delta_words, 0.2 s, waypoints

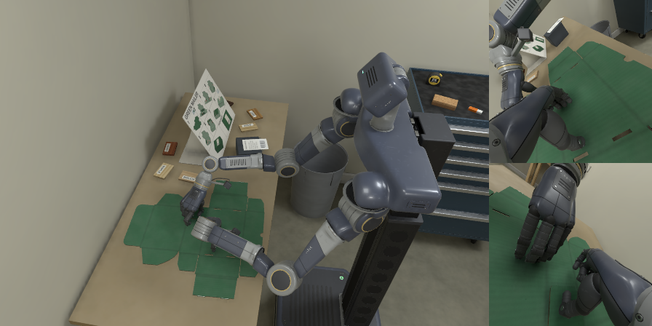R -174 1228 994, -10 98 -16, -50 -19 -85, 30, tips 16 16 107, 16 78 108, 6 43 74, -10 40 66, -22 39 59. L -83 1224 905, -1 100 1, -10 1 -100, 73, tips 15 -3 124, 21 -91 125, 4 -91 125, -12 -92 122, -27 -92 108. Base. Camera 1241, 1 68 74, 100 -2 0

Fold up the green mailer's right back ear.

R right 2 up 24 away 8 tipaway 0 open 1t500499500i500499500m500500500r499500500l501500500 L right 1 down 11 tipnear 1 close 3t500494500i500501500m498496501r500500500l500499499 B500500500
